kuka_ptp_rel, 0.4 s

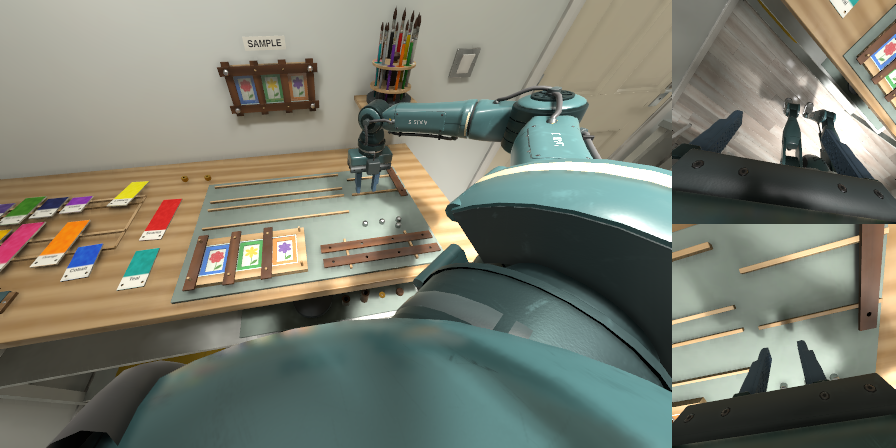R joints 88 74 -100 90 -90 78 46, 441 -463 922, 0 0 -100, -50 -86 0, 37. L joints 112 65 -85 126 -67 104 -116, 331 251 1129, 0 0 -100, 0 -100 0, 110. Torso joints 423. Base. Head -40 48. Camera 90 -51 1349, 51 -43 -74, -64 -77 0

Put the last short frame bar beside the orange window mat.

R: PTP_REL {A1 -1.23, A2 1.10, A3 0.85, A4 -16.43, A5 3.24, A6 -0.07, A7 -17.86}
L: PTP_REL {A1 -0.06, A2 0.03, A3 -0.04, A4 0.04, A5 -0.07, A6 -0.06, A7 -0.02}
